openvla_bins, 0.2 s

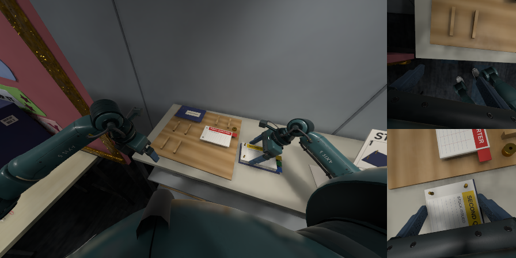R 271 105 592, -45 53 72, 32 -66 68, 104. L -186 86 479, 9 57 82, 88 34 -33, 110. Base. Camera 520, 0 -71 -70

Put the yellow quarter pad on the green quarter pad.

128 128 128 128 128 128 255 128 128 128 128 128 128 255 128 128 128
